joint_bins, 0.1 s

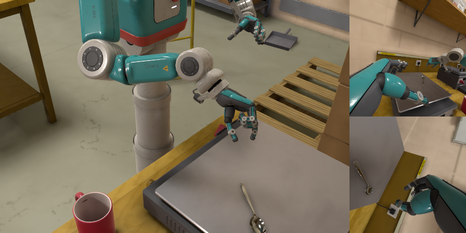R joints 23 26 -25 97 13 -52 -37, 432 -156 250, 58 -45 -68, 62 79 0, 13, tips 10 15 82, 10 48 82, 4 29 49, -6 26 44, -14 26 39. L joints -34 58 -11 123 12 21 88, 232 108 293, 18 -94 -28, -94 -8 -34, 63, tips 10 8 81, 14 -69 82, 3 -70 83, -8 -70 80, -19 -69 68. Torso joints 601. Camera 712 -627 708, -55 57 -61, 71 70 0

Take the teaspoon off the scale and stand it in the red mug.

129 129 125 127 127 130 131 54 128 128 128 128 128 128 128 128 128 128 128 128 128 128 128 131 129 123 126 134 130 121 255 128 128 128 128 128 128 128 128 128 128 128 128 128 128 128 121
